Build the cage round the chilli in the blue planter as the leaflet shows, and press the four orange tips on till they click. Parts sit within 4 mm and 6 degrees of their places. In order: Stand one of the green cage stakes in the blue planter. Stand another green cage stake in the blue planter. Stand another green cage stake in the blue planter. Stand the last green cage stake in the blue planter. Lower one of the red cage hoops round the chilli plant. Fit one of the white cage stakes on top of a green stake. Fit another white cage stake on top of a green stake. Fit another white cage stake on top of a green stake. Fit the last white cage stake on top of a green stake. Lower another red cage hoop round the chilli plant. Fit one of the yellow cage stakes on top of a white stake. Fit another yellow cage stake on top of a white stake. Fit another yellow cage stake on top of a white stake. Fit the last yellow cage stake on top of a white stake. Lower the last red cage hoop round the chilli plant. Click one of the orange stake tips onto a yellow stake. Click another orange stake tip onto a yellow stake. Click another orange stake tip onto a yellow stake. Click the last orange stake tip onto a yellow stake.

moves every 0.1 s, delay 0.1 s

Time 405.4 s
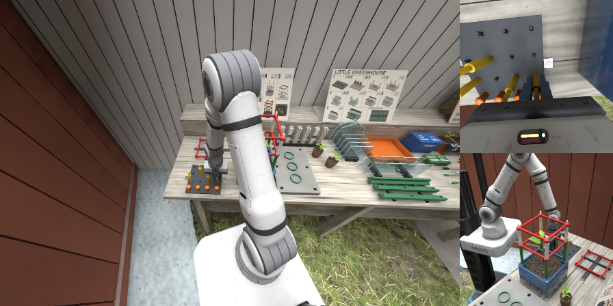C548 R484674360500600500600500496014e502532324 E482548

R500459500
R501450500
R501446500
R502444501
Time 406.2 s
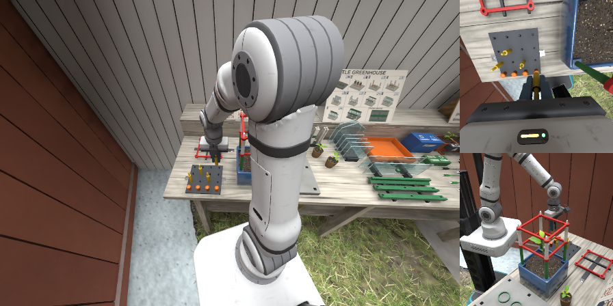C547 R485634361500600500600500496014e516518295 E482548

R508445505
R510446507
R513447508
R517449510
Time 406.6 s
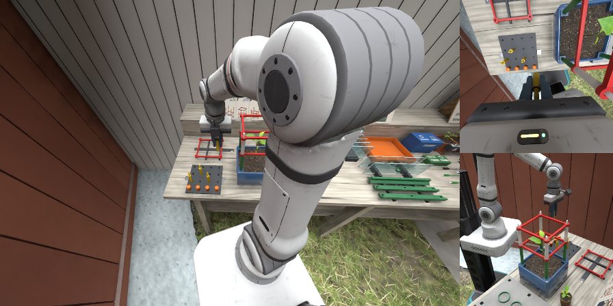C547 R489610363500600501600500496014e522516284 E482548

R523451513
R531460518
R538470522499499500500
R544478525
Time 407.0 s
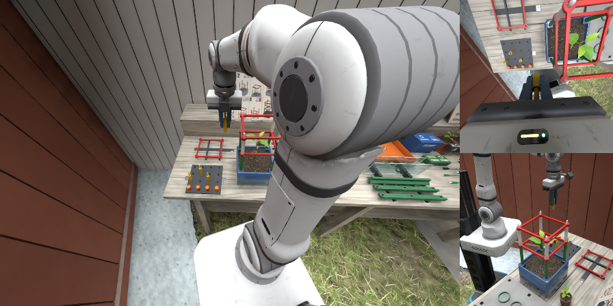C547 R499590368500600500600500496014e524515280 E482548

R546481526
R547482526
R548483526501500499500
R548484526
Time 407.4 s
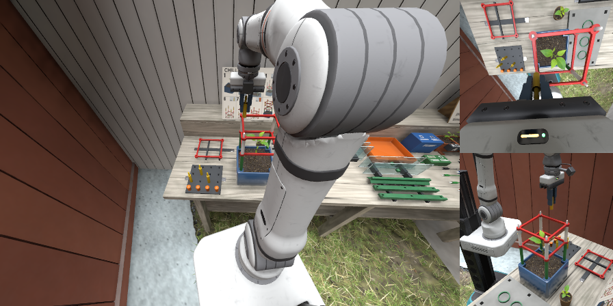C547 R518580378499600499600501497014e525516286 E482548

R548486526
R548490527
R548496527
R543507523500499500500
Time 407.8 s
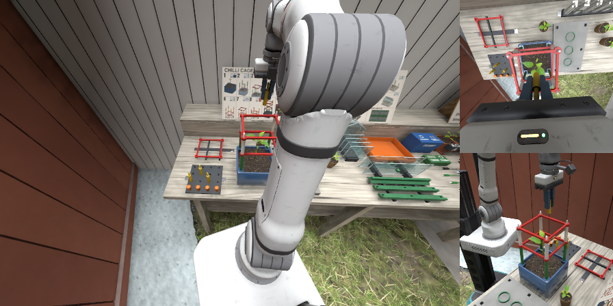C547 R538574389500600500600500497014e528518297 E482548

R534517518
R520520511
R508517505
R502510501
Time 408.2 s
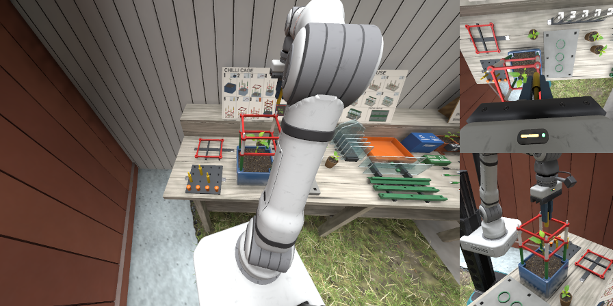C548 R552579397499600499600501498014e533521306 E482548

hold
hold
R499500499
hold
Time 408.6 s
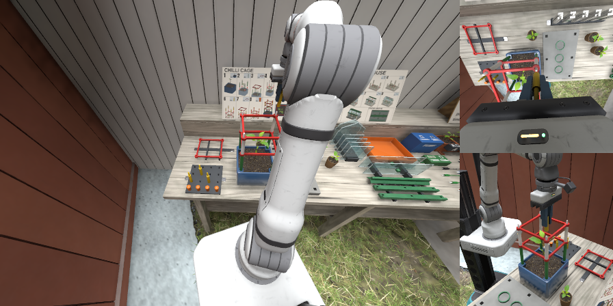C547 R553582397500600500600500498014e533521307 E482548

R500501500
R500506500
R500512500
R499515500
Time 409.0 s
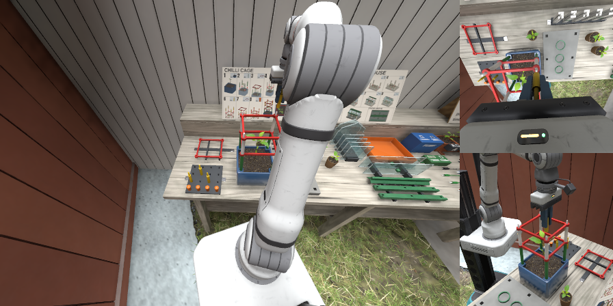C547 R553584397500600500600500498014e533521307 E482548

R499516500
R500514500
R500512499
R500510500
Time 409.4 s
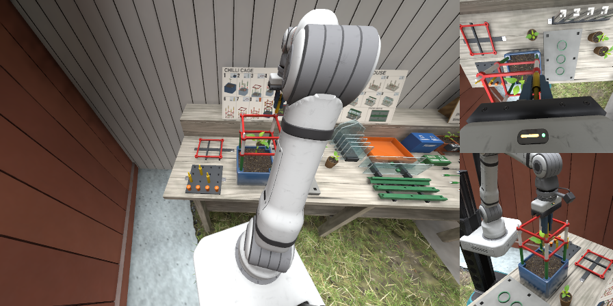C547 R553590397500600500600500498014e533521307 E482548

R500509500
hold
hold
R500501500
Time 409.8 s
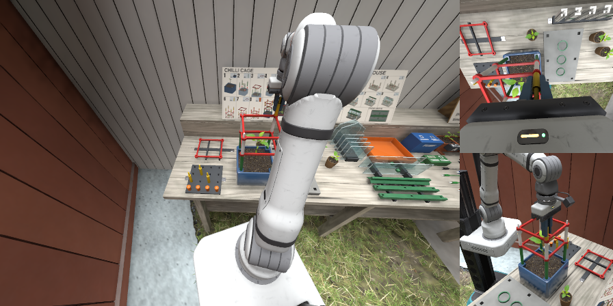C547 R553593397500600500600500498014e533521308 E482548

hold
R500501500500500500517
hold
hold
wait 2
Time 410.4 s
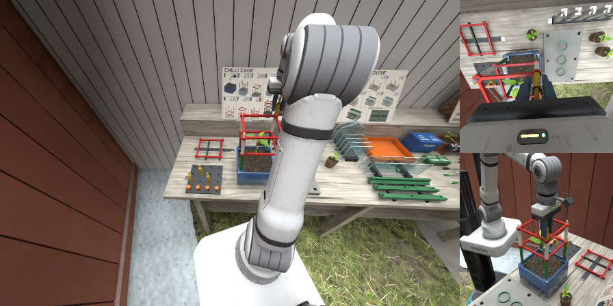C547 R553593397500600500600500498028e533521307 E482548

hold
R500499500
R500492500
R500483500
R500473500
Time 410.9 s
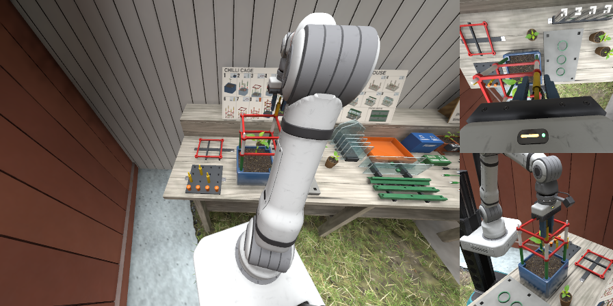C548 R553592397500600500600500498031e533521307 E482548

R500466500
R498463499
R493464497
R481472491
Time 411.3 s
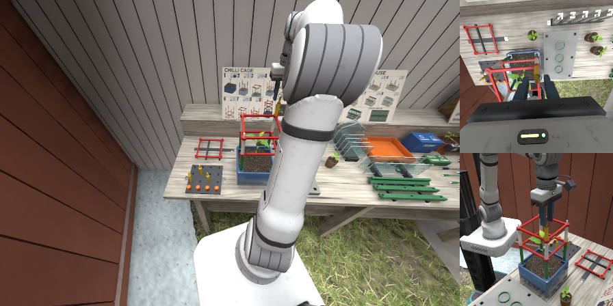C547 R552579397500600500600500498031e533521306 E482548

R468483485
R457496481
R453505479500501500500
R452512479
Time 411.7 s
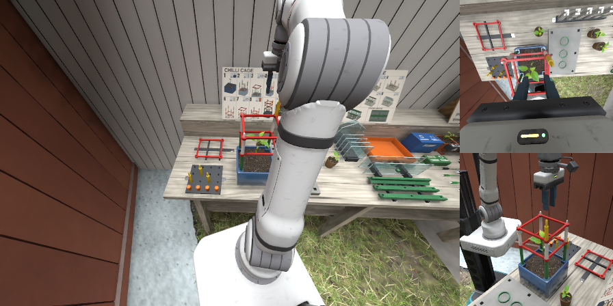C547 R540571391500600500600500498031e529518300 E482548

R453516479
R454519479
R454520479
R455521479
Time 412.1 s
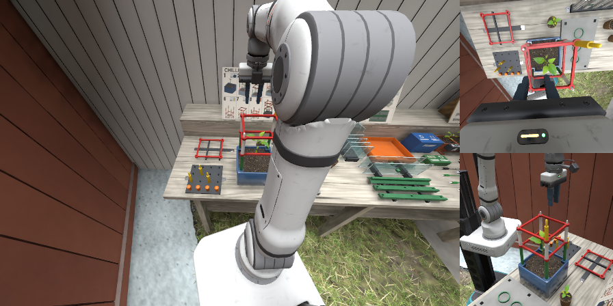C547 R520578382500600500600500497031e525516290 E482548

R455522479
R457525480
R458528481
R461533483500501500500
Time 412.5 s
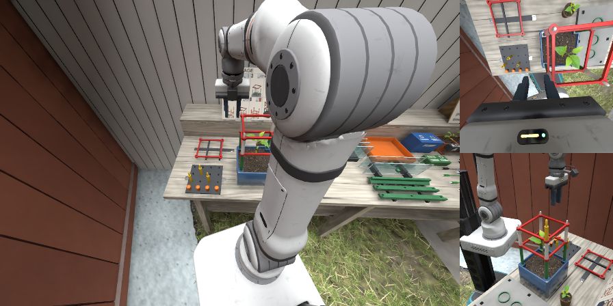C547 R501587374500600500600500497031e523516285 E482548

R464537484
R468541486
R472544487
R476547489
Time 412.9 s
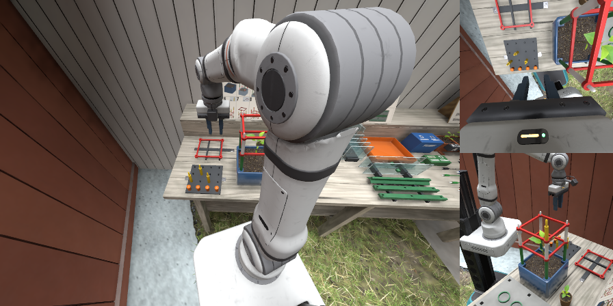C547 R484605366501600500600499496031e519516287 E482548

R479548490
R483550492
R486551494
R490552495
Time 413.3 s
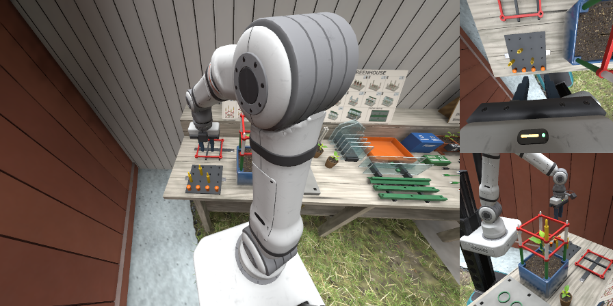C547 R476624363501600500600499496031e515518293 E482548

R492552496
R495549497500501500500
R497544499
R499532499
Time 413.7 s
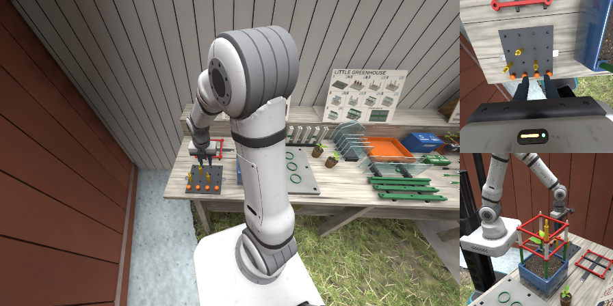C547 R472646361501600500600499496031e507522305 E482548

R500520499
R500509499
R500503500
hold
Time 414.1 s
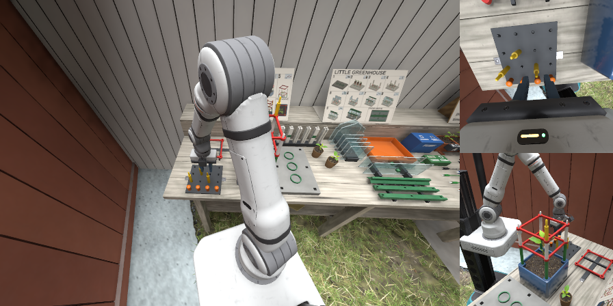C547 R472656361501600500600499495031e503525311 E482548

hold
R500507499
R501515499
R501522499
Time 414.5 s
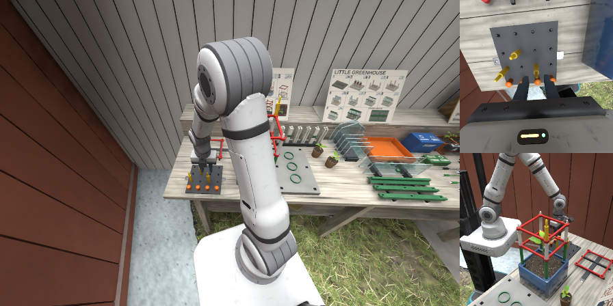C547 R472658361501600500600499495031e502526312 E482548

R500527499
R500530500
R500529500
R500523500
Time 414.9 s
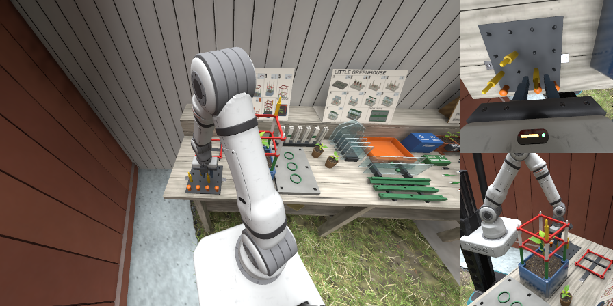C547 R472670361501600500600499495031e498531319 E482548

R500516499
R500508500
hold
R500500500
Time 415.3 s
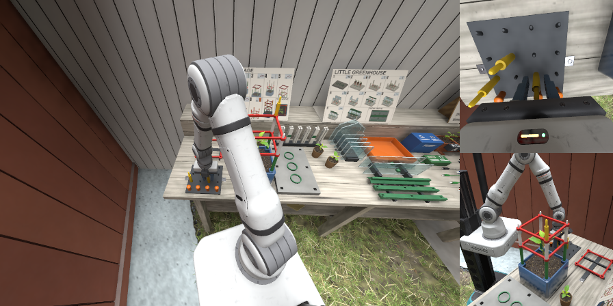C547 R472676361501600500600499496031e494535324 E482548

R500500500500500500469
hold
hold
hold
hold
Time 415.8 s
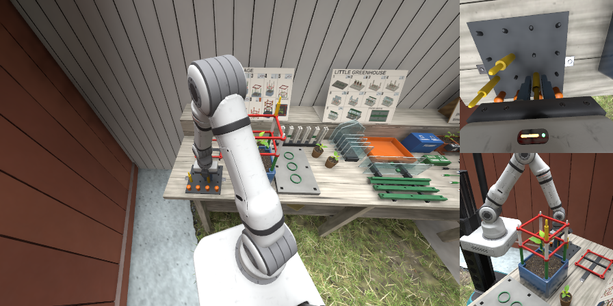C547 R472676361501600500600499496016e494535325 E482548

hold
hold
hold
R500491500
R500482500
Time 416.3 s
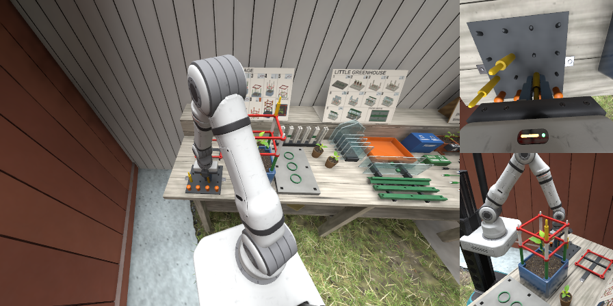C547 R472675361501600500600499496014e494535324 E482548

R501469499
R501459500
R501451500
R502447500
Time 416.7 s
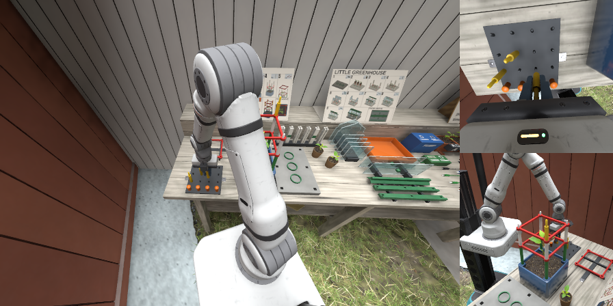C547 R472661361500600500600500496014e500528316 E482548

R503445500
R505445500
R507445500500499500500
R509446501
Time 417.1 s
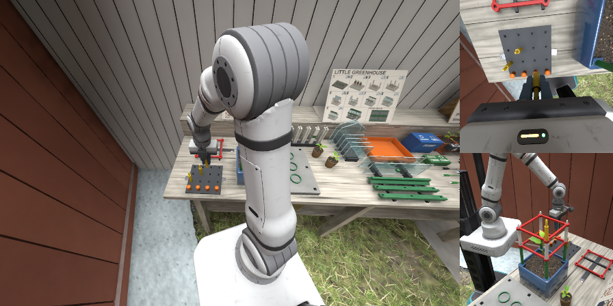C547 R474637361500600500600500496014e509520301 E482548

R511446501
R514447500
R517448500
R520449500
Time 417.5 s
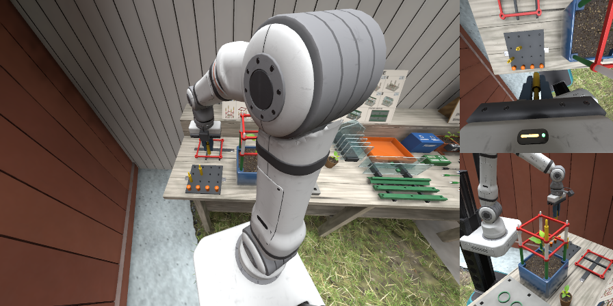C547 R480614361500600500600500496014e518516288 E482548

R524452501499500500500
R529454500
R535458500
R539462500
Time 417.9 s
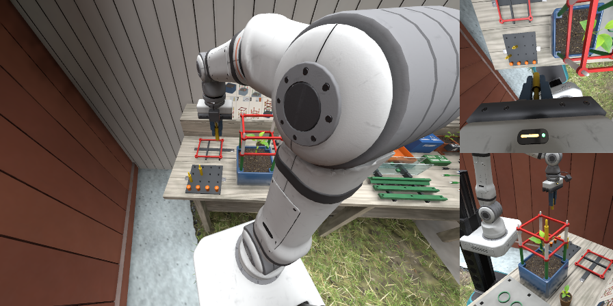C547 R491594360500600500600500496014e524515278 E482548

R544469500
R548474500500499499500
R551479500
R553482500
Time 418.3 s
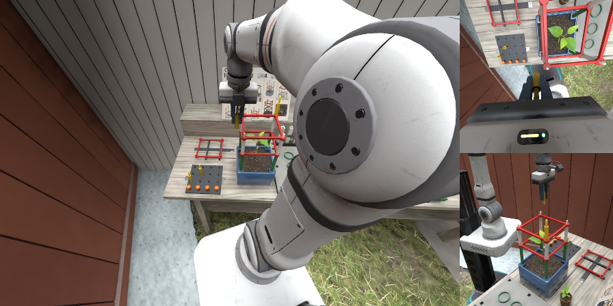C547 R510581360500600500600500497014e526515270 E482548

R554485500
R554486500500500500500
R555491500
R554497500
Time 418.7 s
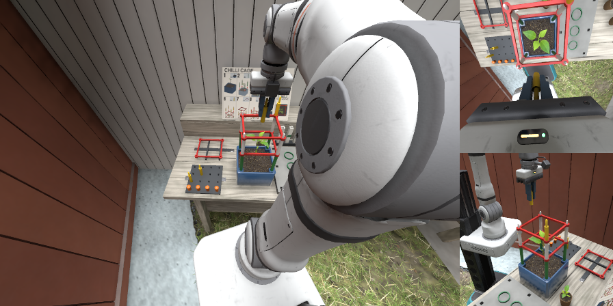C547 R532574360499600500600501497014e525515267 E482548

R548507500
R538517500
R523521501
R510519501
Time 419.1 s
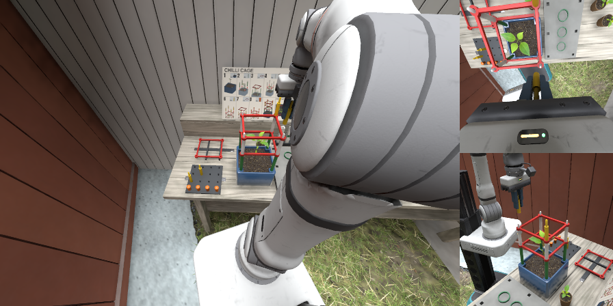C547 R550578359499600500600501497014e525515270 E482548

R503511500
hold
hold
hold
R500507501
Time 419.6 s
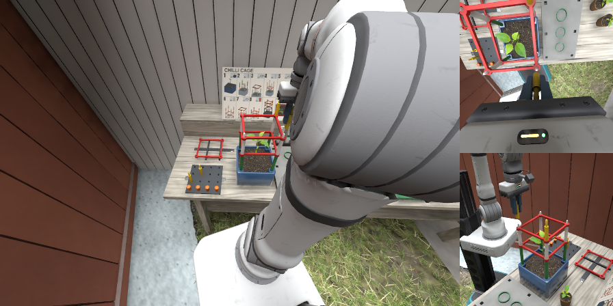C547 R552582359500600500600500497014e525515271 E482548

R501514501
R501518501
R500517500
R500515499
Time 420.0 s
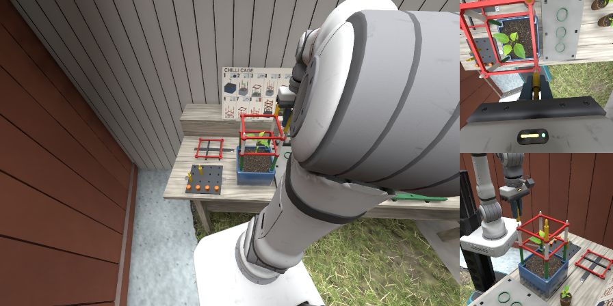C547 R552587360500600500600500497014e525515272 E482548

R500512500
R500511500
R500509500
R500505500
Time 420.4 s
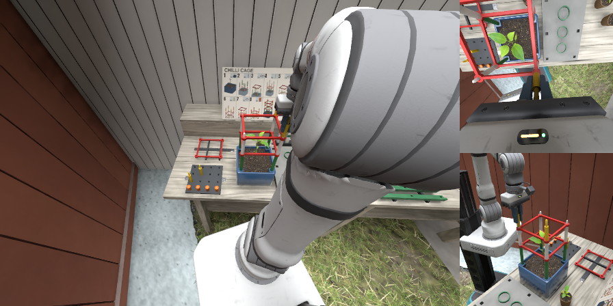C547 R552592360500600500600500497014e526515273 E482548

hold
R500502500
hold
R500500500
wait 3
R500500500500500500517
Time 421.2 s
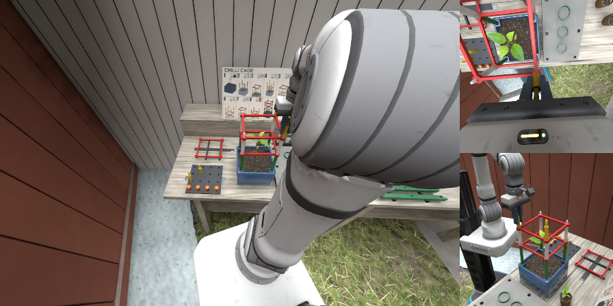C547 R552593360500600500600500497014e526515273 E482548

hold
hold
hold
hold
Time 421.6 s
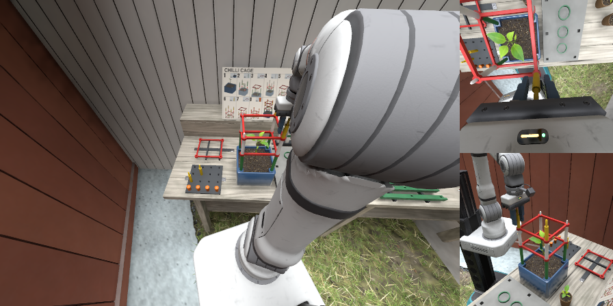C547 R552593360500600500600500497031e526515273 E482548

R500494500
R500486500
R500476500
R500468500
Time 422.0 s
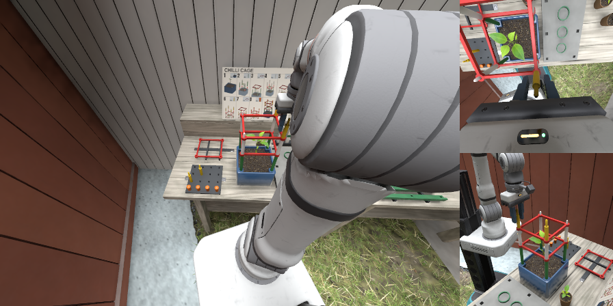C547 R552589360500600500600500497031e525515273 E482548

R498463501
R495461501
R484467503
R472477504
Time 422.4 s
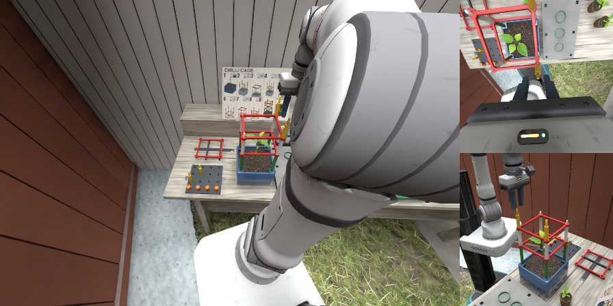C547 R551574360500600500600500497031e525515271 E482548

R460492506
R452505507500500500500
R449516507
R449521507
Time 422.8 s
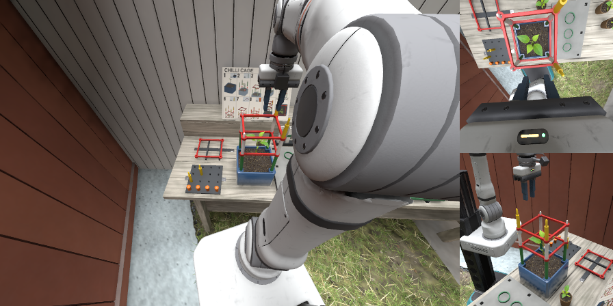C547 R533572363501600500600499497031e525515270 E482548

R451524507
R452527507
R453529507
R453529507
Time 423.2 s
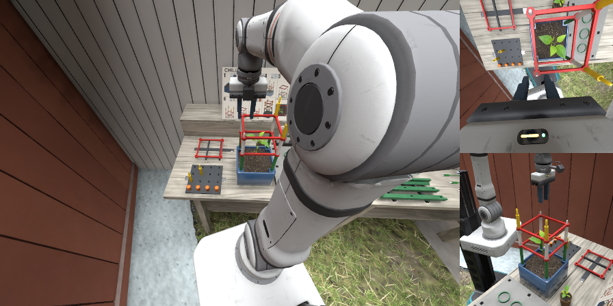C547 R512582366501600500600499497031e526515274 E482548

R454530507
R454531507
R456533506500501500500
R458535506
